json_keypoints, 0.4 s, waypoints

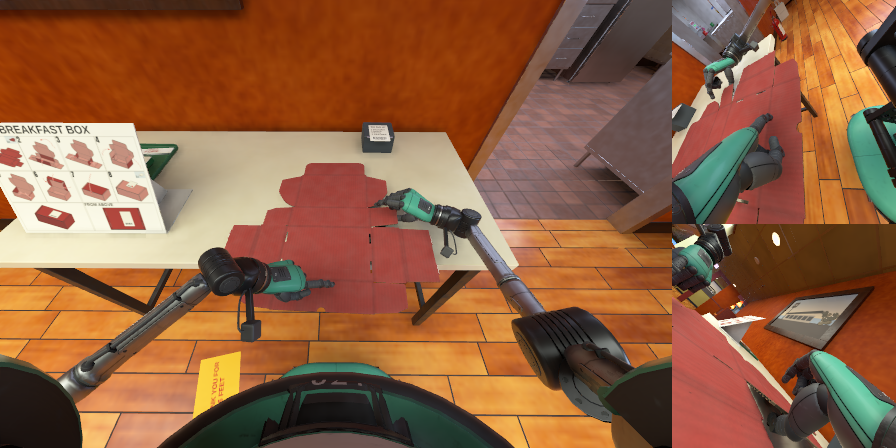R 556 -143 842, 40 70 -59, 12 60 79, 30, tips 15 16 124, 15 77 125, 6 44 75, -10 40 67, -21 40 59. L 298 108 813, -3 12 -99, -44 89 11, 0, tips 26 -84 88, 30 -146 94, 5 -40 63, -10 -38 58, -21 -38 54. Base. Head 0 48. Camera 108 0 1349, 62 0 -79, 0 -100 0
{"right": {"points": [508.1, -226.5, 913.1, 552.8, -157.6, 822.2, 559.0, -127.8, 861.3], "thumb": [15.0, 15.8, 124.4], "index": [15.3, 77.3, 125.5], "middle": [6.2, 43.5, 74.6], "ring": [-9.8, 40.3, 66.5], "little": [-20.9, 39.6, 59.2]}, "left": {"points": [301.4, 93.8, 932.3, 293.8, 116.5, 814.3, 302.6, 98.7, 812.0], "thumb": [26.4, -83.7, 87.6], "index": [29.8, -145.6, 93.5], "middle": [5.0, -40.2, 63.5], "ring": [-9.9, -37.8, 58.3], "little": [-21.0, -37.8, 54.3]}, "base": [0.0, 0.0, 0.000], "head": [0.001, 0.836]}

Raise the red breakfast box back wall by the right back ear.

{"right": {"points": [508.5, -226.8, 913.1, 553.2, -157.7, 822.4, 559.3, -128.3, 860.8], "thumb": [14.9, 16.9, 124.4], "index": [14.8, 77.3, 125.6], "middle": [5.8, 43.9, 74.3], "ring": [-10.7, 40.4, 66.1], "little": [-21.0, 38.7, 59.6]}, "left": {"points": [362.3, 45.0, 959.4, 355.2, 97.9, 851.4, 360.0, 79.9, 844.2], "thumb": [27.0, -83.5, 87.8], "index": [27.5, -143.6, 96.2], "ring": [-10.3, -37.9, 59.0], "little": [-20.4, -37.6, 54.4]}}
